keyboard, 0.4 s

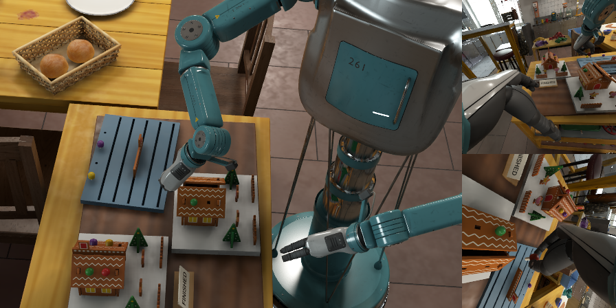R -40 1442 1223, -20 74 65, -64 40 -66, 5, tips 15 32 124, 16 61 125, 6 44 63. L 286 1382 985, -20 87 46, 92 1 39, 96, tips 15 12 123, 21 -106 124, 4 -106 125. Base. Camera 1624, 6 74 67, 100 -8 0

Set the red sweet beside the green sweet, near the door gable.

R> d71 f10 s46 i8 q8 l3 x5
